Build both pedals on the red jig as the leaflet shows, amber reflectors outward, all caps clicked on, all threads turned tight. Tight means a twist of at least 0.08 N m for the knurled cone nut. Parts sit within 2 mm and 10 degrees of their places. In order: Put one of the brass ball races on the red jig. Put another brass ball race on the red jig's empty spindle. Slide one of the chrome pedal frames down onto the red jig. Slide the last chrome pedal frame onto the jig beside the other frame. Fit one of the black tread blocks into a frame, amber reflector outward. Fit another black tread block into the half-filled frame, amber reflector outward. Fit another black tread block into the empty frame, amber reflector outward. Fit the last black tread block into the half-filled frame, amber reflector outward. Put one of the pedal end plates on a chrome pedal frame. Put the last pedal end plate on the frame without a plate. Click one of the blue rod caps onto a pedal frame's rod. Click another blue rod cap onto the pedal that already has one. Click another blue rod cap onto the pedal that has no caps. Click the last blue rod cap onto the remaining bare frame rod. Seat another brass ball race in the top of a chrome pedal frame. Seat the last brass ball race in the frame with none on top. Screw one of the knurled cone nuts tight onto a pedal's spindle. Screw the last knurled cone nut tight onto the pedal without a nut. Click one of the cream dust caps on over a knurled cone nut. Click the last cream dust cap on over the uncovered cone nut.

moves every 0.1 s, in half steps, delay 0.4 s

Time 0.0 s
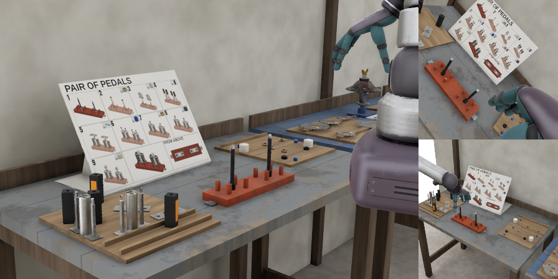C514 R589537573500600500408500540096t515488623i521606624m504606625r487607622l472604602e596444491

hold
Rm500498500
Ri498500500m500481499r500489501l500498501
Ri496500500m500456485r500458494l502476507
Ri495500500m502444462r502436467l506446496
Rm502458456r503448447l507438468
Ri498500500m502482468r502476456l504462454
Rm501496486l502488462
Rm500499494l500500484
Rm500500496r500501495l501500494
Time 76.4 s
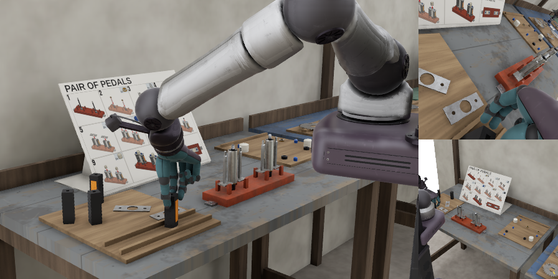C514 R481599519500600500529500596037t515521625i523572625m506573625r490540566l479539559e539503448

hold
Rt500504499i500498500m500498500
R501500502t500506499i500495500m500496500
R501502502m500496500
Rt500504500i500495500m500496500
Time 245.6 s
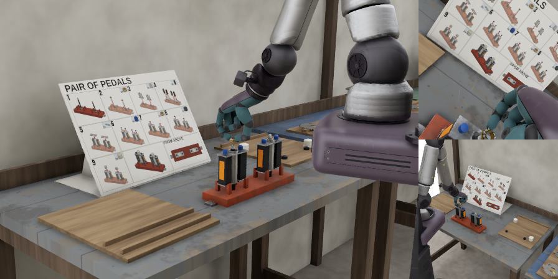C514 R515583570500600500425500567006t517532607i518561608m507545562r490542556l478542551e566448546

R502502499497500503500
R502506501494500505500
R504508501
R502510501495500503500
R502510499
R502510501
R500508500500500500500
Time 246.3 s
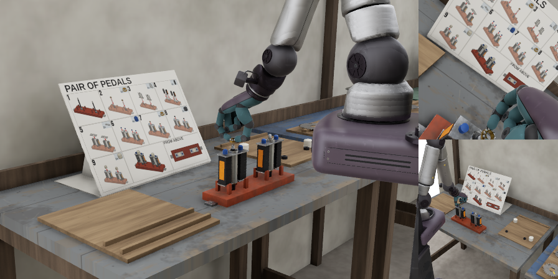C514 R515583570499600498425500567006t517532607i518561608m507545562r490542556l478542551e566449548

R500508500
R501510498
R502510499
R502510501
R502510501
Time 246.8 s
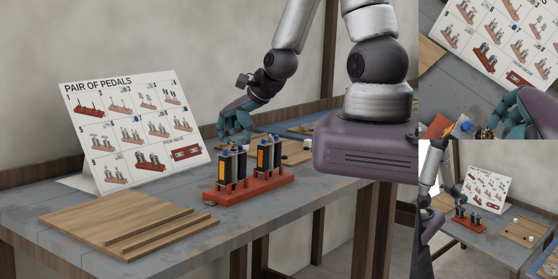C514 R515585571498600496425501567006t517532607i518561608m507545562r490542556l478542551e566450551

R502510501
R502508501
hold
hold
hold
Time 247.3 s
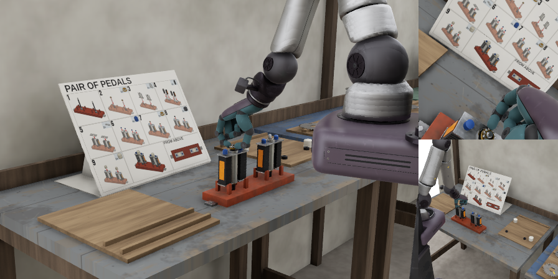C514 R515588570498600496425501567006t517532607i518561608m507545562r490542556l478542551e564452554

R502502499t500503499i501496498
R502500499t500500501i500499500
R502496499t500498500i500502500
R502492499t500495500i499504500
R502486499t500495501i500505500
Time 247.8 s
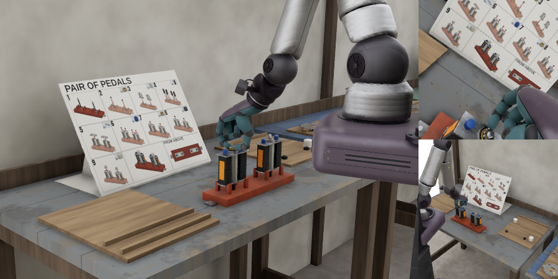C514 R515588571498600497425501567006t517532606i518561608m507545562r490542556l478542551e564452555

R502484501t500497500m500500501
R502486501i500502500m500499505r500498503l500499501
Rm500498507r500498506l501498505
Rm500498508r500499505l501497505
Rm500500506r500500503l501499506
Rm500501505r500500502
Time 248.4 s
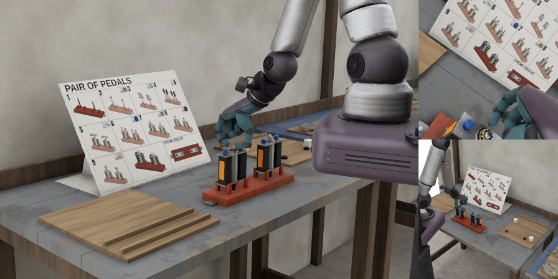C514 R515586570498600496425501567014t517527607i518566608m507545563r490542556l478542551e565451553

Rr500500502l500500503
R501498498502500501500t500505500i500495500r500500504l500500502
R501496498506500502500
R502498499508500502500i500495500
R502500501510500503500t500503500i501495500
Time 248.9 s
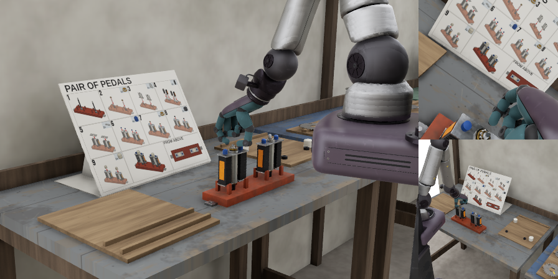C514 R515586571498600496425501567013t518527607i518567608m507543573r490540562l479539557e566450552

R502502501509500505500
R500502500509500505500t500498500i500499500
R500502500507500504500t501505496i501493496m500500499r500500499l500500499
R501504498t500503500i500499500m499500500r499500500l500500501
R502508499t500503500i500499500
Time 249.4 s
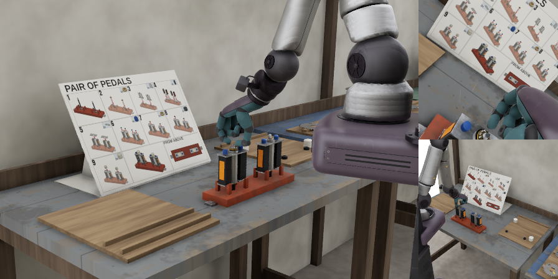C514 R515585570497600499425498567006t518531607i518562608m507544574r490540566l479539559e565450551

R502510499t500507497i501494497m500500499r500500499l501500499
R502512499t500500501i500502501m500500501r501500500l501500500
R502514499
R502516499i499504502m500500501r500500501
R504518499t499498502i499503502
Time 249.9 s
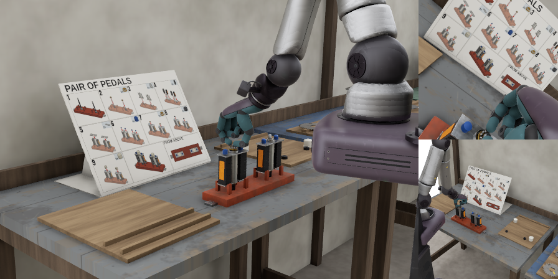C514 R514586571495600505426493566000t518535606i519557607m506544574r490540566l478539560e563452554

R504518499
R505522497t499497503i499503503
R505524497
R505526497t500499502i500500501
R505528497t501503500i501496499m500500497r500500497l500500498
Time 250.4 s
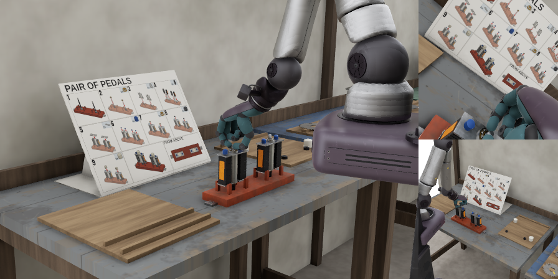C514 R515588571494600505426493566000t518537605i519557606m506544574r490540566l479539560e561453556

R505526497t501507499i501492498
Rt502512497i502487496m500500497r500500497l500500497
Rt503516494i503484493m500500497r500500497
Rt503517493i503483493m500500497r500500497l501500498
Rt503516493m500500497r500500497l501501498
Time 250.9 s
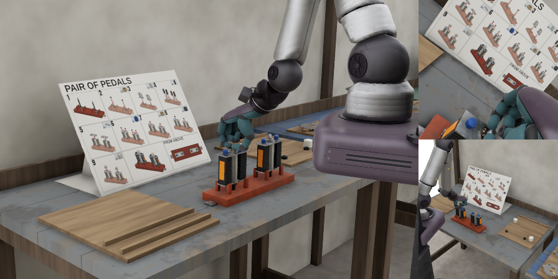C514 R515589570494600505426492566000t518538602i519558605m506544574r490540566l479539559e560454558

Rt502512495i502487495l500500498
R504518499t501504499i501495499m500500501r500500501l500500501
R503512497t499499500i499501500
R501502496499500498500t498496501i496503501
R502492499t500494501i498505501
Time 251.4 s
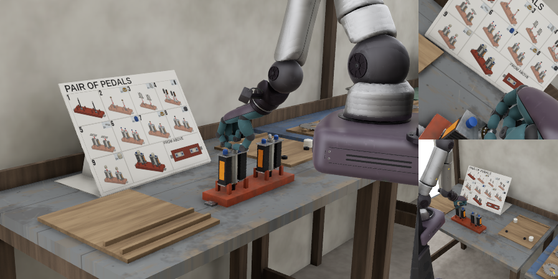C514 R515589570494600506426491566000t518539602i519559604m506544568r490540560l479540555e560455558

R504476501t500487504i498509503m500500502r500500502l500500502
R503462509t500489504i497510503m500500503
R502458534i498505503m500500504r500500502
R502464563500498500500t500498502r500500502l500500501
R505482595498494499500l500500501
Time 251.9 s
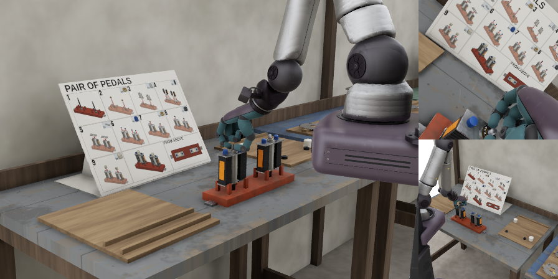C514 R515589570495600505426493567003t517535602i519562604m506544570r490540562l479540556e560454557

R511500618499490498500t500500501r500500502
R520516631499486498500
R529524634499484498500
R536530632499484498500l500499501
R543534628499484498500
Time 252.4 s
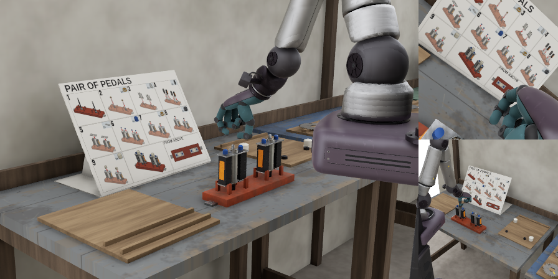C514 R515582579495600505425493566015t517526606i517569608m506544574r490540565l479540559e568450552

R551538624499484498500
R558540620499484498500
R566542614501484498500
R572542609501484498500
R579544605500484500500e643632538
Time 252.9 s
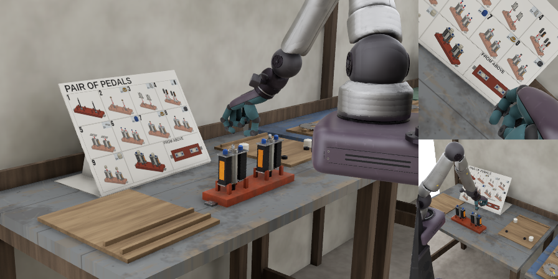C514 R521588608497600502417496556016t517526607i517569608m506544574r490540566l478539560e584460571

R585544600498484499500e631636524
R589544593498484499500e611632512
R590544585499486498500e591624504
R583544571501490498500e567604499
R573540557501492498500
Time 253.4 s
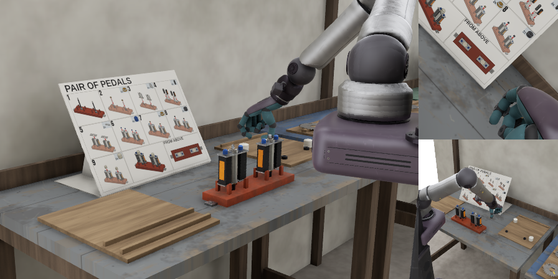C514 R536597632499600501411498546016t517526607i517569608m506544574r490540566l478539560e613483586

R555532539
R538524526
R521518513
R510512507
hold
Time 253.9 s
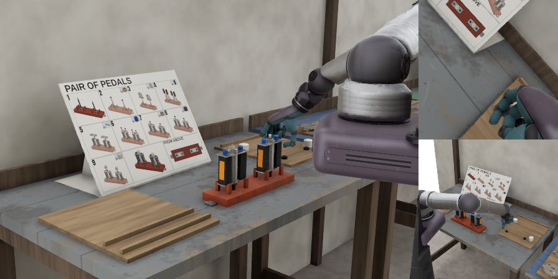C514 R553606649500600500407500538016t517526607i517569608m506544574r490540566l478539560e632507587

R502502501
hold
R501500498
hold
hold
